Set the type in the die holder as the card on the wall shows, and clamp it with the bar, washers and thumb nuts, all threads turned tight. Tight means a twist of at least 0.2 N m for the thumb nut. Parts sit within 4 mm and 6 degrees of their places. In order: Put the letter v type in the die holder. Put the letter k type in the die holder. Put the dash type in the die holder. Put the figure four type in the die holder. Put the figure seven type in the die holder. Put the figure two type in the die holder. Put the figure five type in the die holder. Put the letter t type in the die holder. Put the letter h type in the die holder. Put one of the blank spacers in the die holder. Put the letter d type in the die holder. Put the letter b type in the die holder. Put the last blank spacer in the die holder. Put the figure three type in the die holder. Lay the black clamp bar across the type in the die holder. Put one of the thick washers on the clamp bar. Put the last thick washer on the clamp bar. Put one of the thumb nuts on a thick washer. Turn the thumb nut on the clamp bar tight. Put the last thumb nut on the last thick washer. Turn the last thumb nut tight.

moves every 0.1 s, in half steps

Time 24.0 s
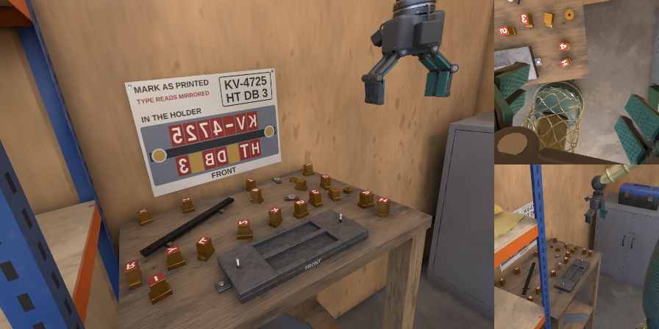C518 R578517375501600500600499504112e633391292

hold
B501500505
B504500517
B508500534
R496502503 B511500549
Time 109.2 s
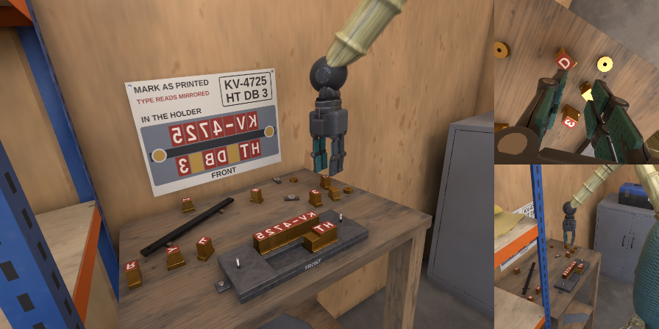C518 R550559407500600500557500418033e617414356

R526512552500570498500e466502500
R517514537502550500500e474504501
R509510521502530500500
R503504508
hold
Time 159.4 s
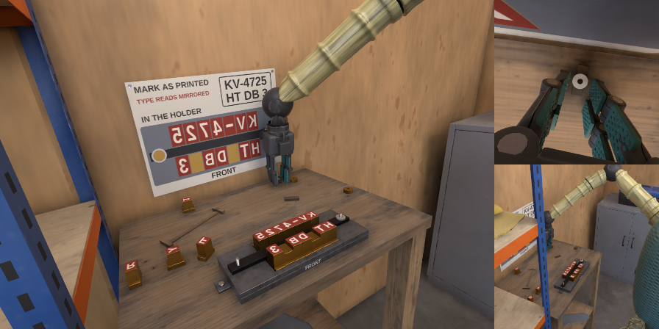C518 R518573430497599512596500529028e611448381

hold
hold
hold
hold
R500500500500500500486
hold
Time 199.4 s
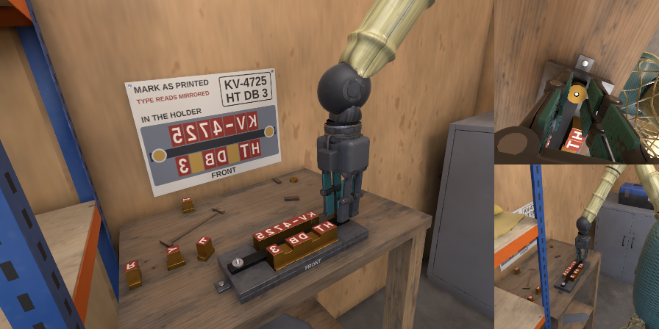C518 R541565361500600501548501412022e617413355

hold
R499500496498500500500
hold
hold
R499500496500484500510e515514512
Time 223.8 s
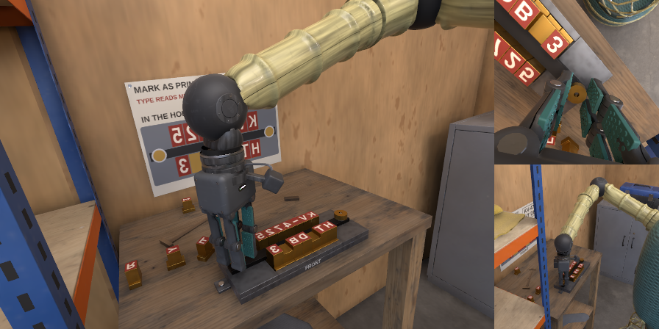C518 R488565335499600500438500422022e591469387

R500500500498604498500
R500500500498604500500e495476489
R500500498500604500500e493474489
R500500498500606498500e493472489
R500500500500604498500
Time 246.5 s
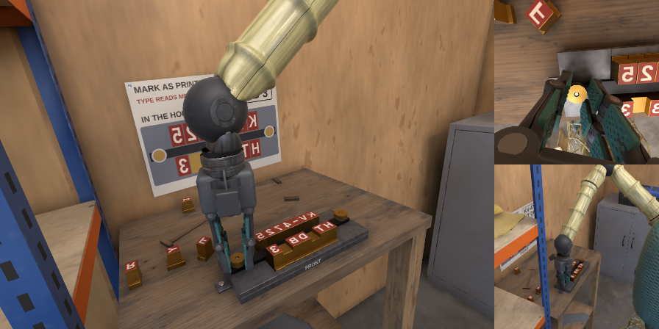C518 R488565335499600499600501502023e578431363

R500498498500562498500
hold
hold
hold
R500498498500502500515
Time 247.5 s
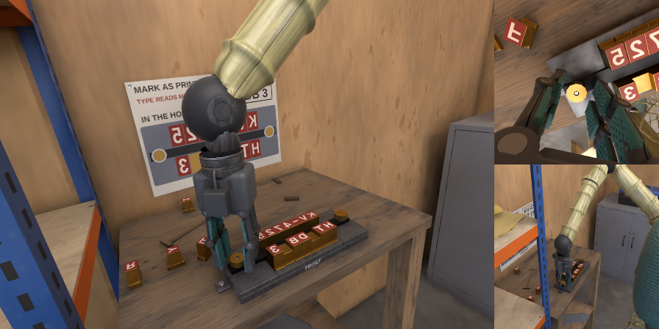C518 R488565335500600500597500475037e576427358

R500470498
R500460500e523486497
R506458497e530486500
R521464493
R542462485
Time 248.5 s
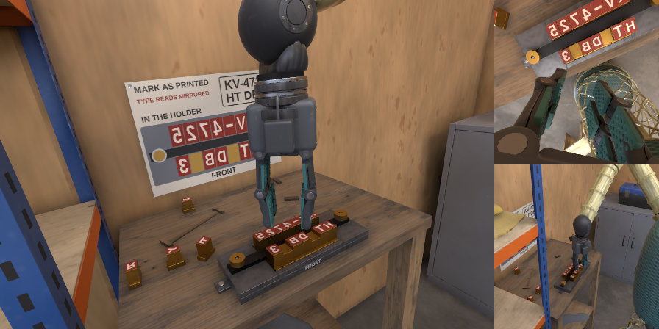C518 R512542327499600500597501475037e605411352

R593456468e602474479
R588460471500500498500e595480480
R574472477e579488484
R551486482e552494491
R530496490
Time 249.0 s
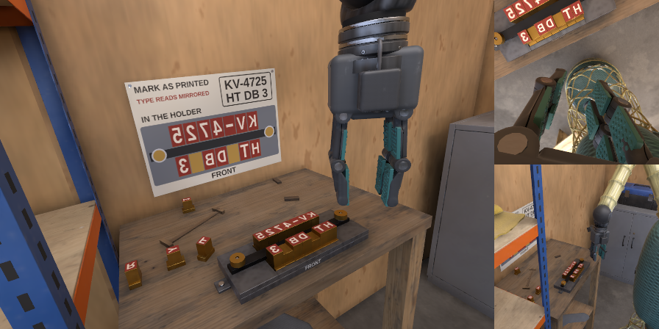C518 R533533319499600501597501475037e629406347

R511500495
hold
hold
hold
hold
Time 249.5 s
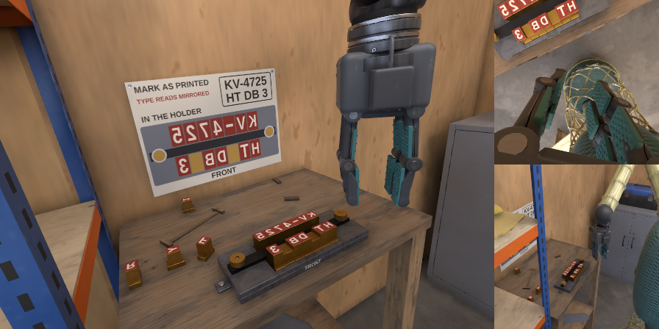C518 R535533319500600500597500475037e630406346

hold
hold
hold
hold
hold
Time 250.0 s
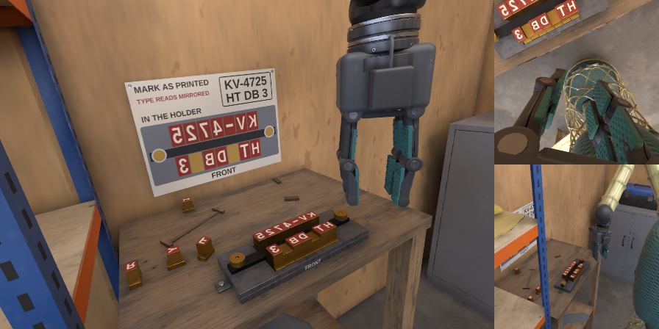C518 R535533319500600500597500475037e630406346

done
